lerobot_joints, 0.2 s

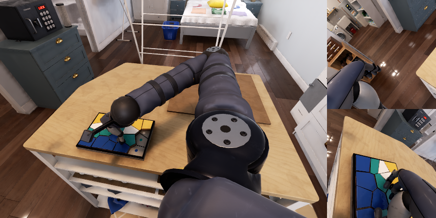R joints 80 76 -94 143 41 -81 88, 408 -278 30, 0 0 -100, 96 -27 0, 30, tips 16 16 107, 16 77 107, 6 45 63, -10 43 56, -22 41 51. L joints 94 11 -69 82 55 -97 63, 610 -9 232, 0 0 -100, -100 0 0, 96, tips 15 12 123, 21 -106 124, 4 -106 125, -13 -107 122, -28 -104 102. Torso joints 635. Base. Head -61 44. Camera 90 -72 496, 35 -63 -70, -88 -48 0
{"right_j1.pos": 80.4, "right_j2.pos": 76.1, "right_j3.pos": -94.1, "right_j4.pos": 142.8, "right_j5.pos": 40.8, "right_j6.pos": -81.0, "right_j7.pos": 88.2, "right_grip.pos": 31, "right_thumb_x.pos": 16.4, "right_thumb_y.pos": 16.2, "right_thumb_z.pos": 106.9, "right_index_x.pos": 16.3, "right_index_y.pos": 76.6, "right_index_z.pos": 107.3, "right_middle_x.pos": 6.2, "right_middle_y.pos": 45.1, "right_middle_z.pos": 63.4, "right_ring_x.pos": -10.5, "right_ring_y.pos": 43.0, "right_ring_z.pos": 56.2, "right_little_x.pos": -22.0, "right_little_y.pos": 41.4, "right_little_z.pos": 51.1, "left_j1.pos": 93.8, "left_j2.pos": 11.5, "left_j3.pos": -69.0, "left_j4.pos": 82.4, "left_j5.pos": 55.4, "left_j6.pos": -97.4, "left_j7.pos": 62.6, "left_grip.pos": 100, "left_thumb_x.pos": 15.1, "left_thumb_y.pos": 12.0, "left_thumb_z.pos": 123.1, "left_index_x.pos": 21.1, "left_index_y.pos": -105.7, "left_index_z.pos": 124.2, "left_middle_x.pos": 4.0, "left_middle_y.pos": -106.2, "left_middle_z.pos": 125.3, "left_ring_x.pos": -12.5, "left_ring_y.pos": -106.9, "left_ring_z.pos": 121.5, "left_little_x.pos": -28.1, "left_little_y.pos": -104.4, "left_little_z.pos": 102.2, "t1.pos": 634.8, "forward.pos": 0.0, "left.pos": 0.0, "turn_left.pos": 0.0, "pan.pos": -61.1, "tilt.pos": 44.2}

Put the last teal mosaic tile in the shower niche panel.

{"right_j1.pos": 82.5, "right_j2.pos": 79.8, "right_j3.pos": -92.0, "right_j4.pos": 143.8, "right_j5.pos": 44.9, "right_j6.pos": -80.6, "right_j7.pos": 84.7, "right_grip.pos": 31, "right_thumb_x.pos": 16.6, "right_thumb_y.pos": 15.9, "right_thumb_z.pos": 106.8, "right_index_x.pos": 16.5, "right_index_y.pos": 76.0, "right_index_z.pos": 107.4, "right_middle_x.pos": 6.2, "right_middle_y.pos": 44.4, "right_middle_z.pos": 68.7, "right_ring_x.pos": -10.4, "right_ring_y.pos": 42.0, "right_ring_z.pos": 61.1, "right_little_x.pos": -21.1, "right_little_y.pos": 39.4, "right_little_z.pos": 56.1, "left_j1.pos": 93.8, "left_j2.pos": 11.4, "left_j3.pos": -69.0, "left_j4.pos": 82.4, "left_j5.pos": 55.4, "left_j6.pos": -97.4, "left_j7.pos": 62.6, "left_grip.pos": 100, "left_thumb_x.pos": 15.1, "left_thumb_y.pos": 12.0, "left_thumb_z.pos": 123.1, "left_index_x.pos": 21.1, "left_index_y.pos": -105.7, "left_index_z.pos": 124.2, "left_middle_x.pos": 4.0, "left_middle_y.pos": -106.2, "left_middle_z.pos": 125.3, "left_ring_x.pos": -12.5, "left_ring_y.pos": -106.9, "left_ring_z.pos": 121.5, "left_little_x.pos": -28.1, "left_little_y.pos": -104.4, "left_little_z.pos": 102.2, "t1.pos": 634.8, "forward.pos": 0.0, "left.pos": 0.0, "turn_left.pos": 0.0, "pan.pos": -61.0, "tilt.pos": 44.2}
